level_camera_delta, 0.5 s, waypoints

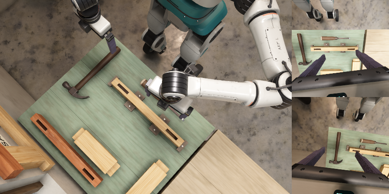R -170 863 413, 0 100 0, 72 0 -69, 128. L 73 849 156, 0 100 0, 81 0 -58, 128. Base. Camera 1144, 0 98 21, 100 0 0

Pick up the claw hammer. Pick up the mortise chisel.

L497506506500463500500 B500500500
